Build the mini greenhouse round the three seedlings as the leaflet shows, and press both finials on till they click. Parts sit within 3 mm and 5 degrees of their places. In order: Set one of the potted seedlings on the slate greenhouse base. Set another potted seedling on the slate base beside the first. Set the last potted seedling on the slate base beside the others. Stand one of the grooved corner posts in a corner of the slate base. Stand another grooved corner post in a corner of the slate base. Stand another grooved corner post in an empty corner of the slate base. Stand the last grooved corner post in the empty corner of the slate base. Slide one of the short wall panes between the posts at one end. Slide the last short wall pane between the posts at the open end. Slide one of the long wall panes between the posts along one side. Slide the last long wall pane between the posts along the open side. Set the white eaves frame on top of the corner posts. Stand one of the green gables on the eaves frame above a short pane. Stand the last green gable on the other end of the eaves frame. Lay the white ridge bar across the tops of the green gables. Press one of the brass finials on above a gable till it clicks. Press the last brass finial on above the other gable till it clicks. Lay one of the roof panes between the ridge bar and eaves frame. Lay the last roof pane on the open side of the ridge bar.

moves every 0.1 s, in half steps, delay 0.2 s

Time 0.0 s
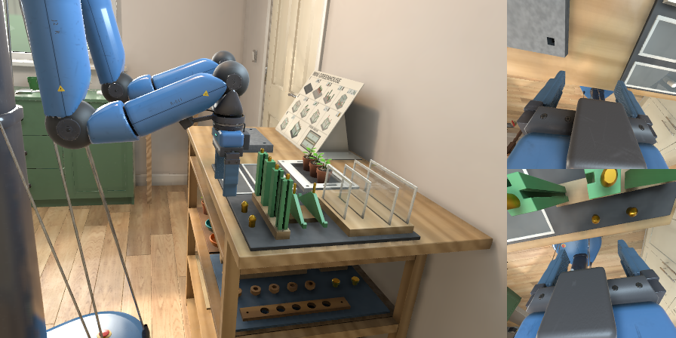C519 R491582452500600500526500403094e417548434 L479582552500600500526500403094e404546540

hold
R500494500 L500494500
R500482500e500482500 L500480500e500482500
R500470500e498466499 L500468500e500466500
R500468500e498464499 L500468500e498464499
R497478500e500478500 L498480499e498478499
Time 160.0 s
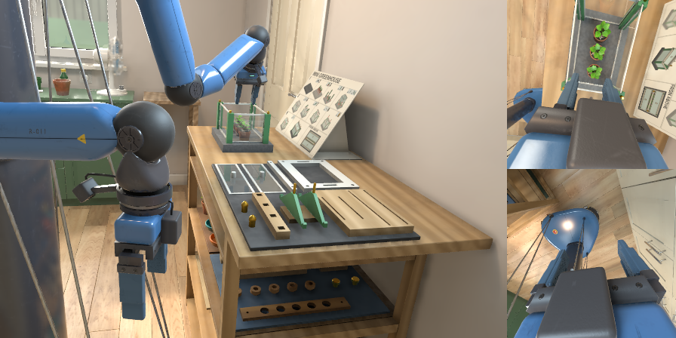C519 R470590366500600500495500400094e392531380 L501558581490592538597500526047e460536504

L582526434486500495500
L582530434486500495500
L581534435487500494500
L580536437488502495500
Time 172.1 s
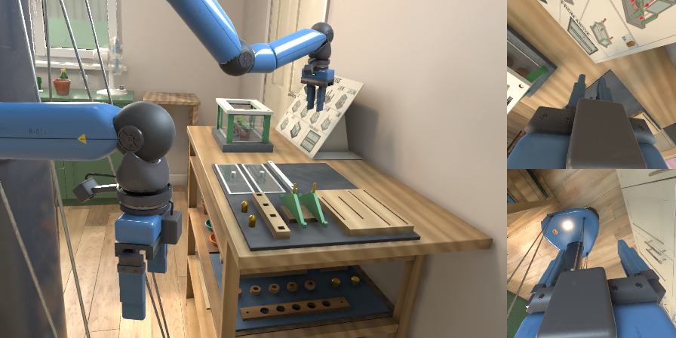C519 R470590366500600500495500400094e392531380 L558557567507599508573501432024e491517516

L540506445503536497500
L537504442501536496500
L532504443501534496500
L527506442501536496500
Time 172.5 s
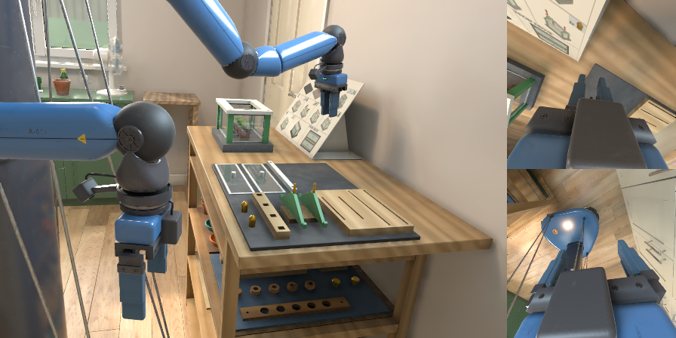C519 R470590366500600500495500400094e392531380 L567558554511599508552501414024e493518510

L523508440501536496500
L519506439501536496500
L512506438501536496500
L504508435501536496500
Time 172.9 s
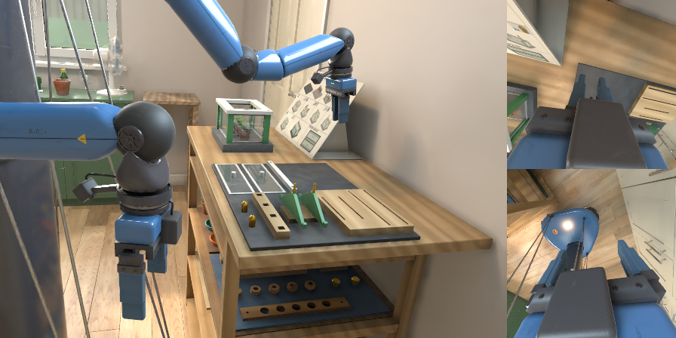C519 R470590366500600500495500400094e392531380 L572559541516599505527500404024e492521505

L499508435500536497500
L494508434500536497500
L491508431498536496500
L489510431498536496500
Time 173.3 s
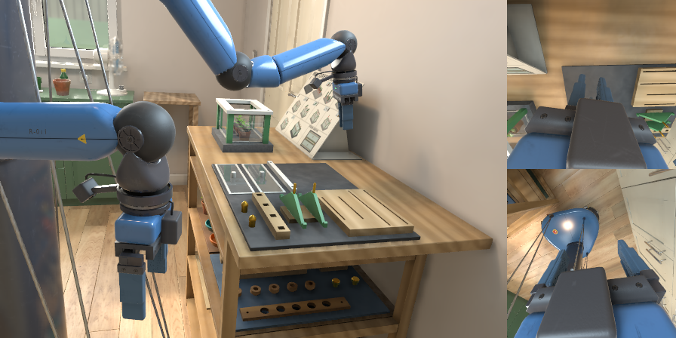C519 R470590366500600500495500400094e392531380 L573561527520598501499501400024e489525498

L486510431498536496500
L481510430498536496500
L477510429498536496500
L476510428498536496500
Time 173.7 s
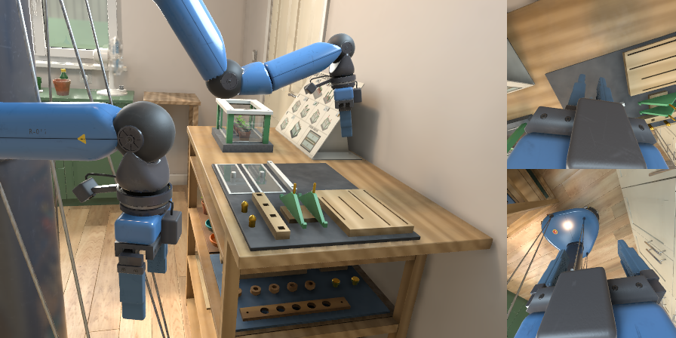C519 R470590366500600500495500400094e392531380 L570563512522597494471500404024e483530493

L476510428498534496500
L473510428497536497500
L470510428497536497500
L468510427497536497500
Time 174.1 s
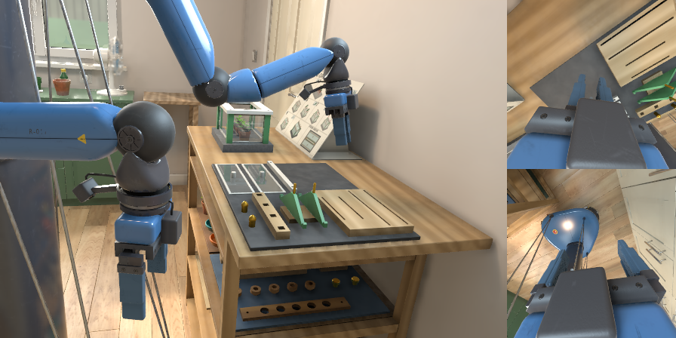C519 R470590366500600500495500400094e392531380 L564565496523596487447501415024e476534488

L467510426497536497500
L466510427497536497500
L463510427496536499500
L463510427496536499500
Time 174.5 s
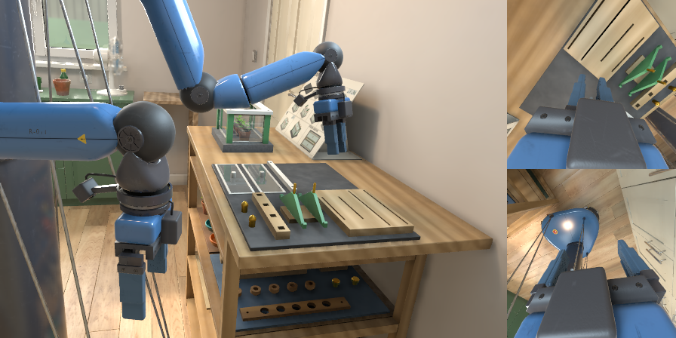C519 R470590366500600500495500400094e392531380 L557568480520596479425501434024e469537483

L461510426496536499500
L461510426496534499500
L463510436496532499500
L470506447496526499500
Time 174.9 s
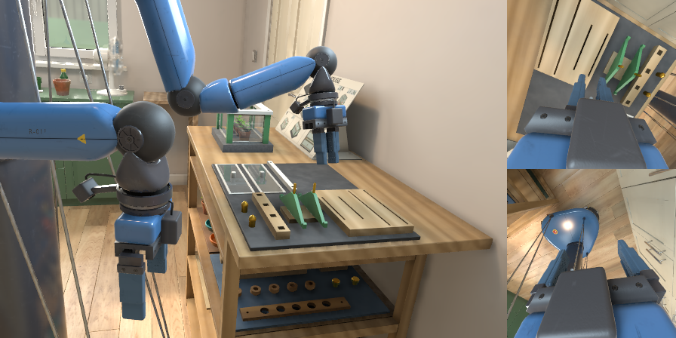C519 R470590366500600500495500400094e392531380 L548570464514595471410500456024e463539480

L478504462497518500500
L486504477498512499500
L494502489
hold
